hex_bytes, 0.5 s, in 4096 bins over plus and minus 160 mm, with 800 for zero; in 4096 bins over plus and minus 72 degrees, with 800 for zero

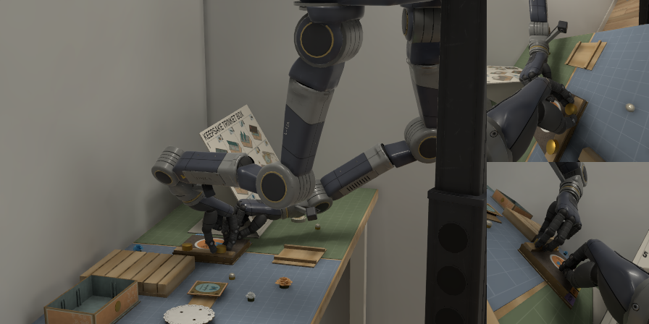R -44 652 1860, -64 75 -17, -73 -66 -18, 0, tips 15 50 121, 25 52 126, 7 54 127, -10 41 61, -22 40 56. L -69 637 1772, 0 100 0, -79 0 -62, 23, tips 15 -29 124, 25 -66 125, 6 -68 126, -10 -42 56, -22 -42 51. Base. Camera 678, -1 24 97, 100 2 0

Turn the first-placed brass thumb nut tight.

800800800800800800FFF8008008008008008008008008008008008008008008008167FC8037F97F71CDC29800800800800800800800800800800800800800800800800800800
